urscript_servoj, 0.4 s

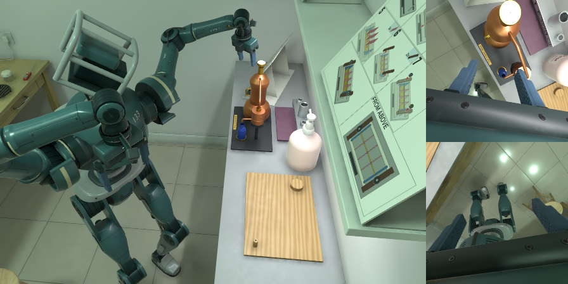R joints 152 33 -110 101 -38 99 -117, 329 -129 488, 0 0 -100, 0 -100 0, 110. L joints 69 132 -53 94 -87 100 -129, 110 685 382, 2 26 -97, 100 -9 -1, 62. Torso joints 425. Base. Camera 871 -408 1117, -49 55 -68, 75 66 -1
servoj([2.6533, 0.5830, -1.9144, 1.7643, -0.6596, 1.7235, -2.0497]) # right
rq_move(0) # right
servoj([1.2059, 2.2965, -0.9335, 1.6374, -1.5103, 1.7476, -2.2501]) # left
rq_move(111) # left
set_torso([0.425])
set_base([0.000, 0.000, 0.0000])

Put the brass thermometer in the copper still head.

halt
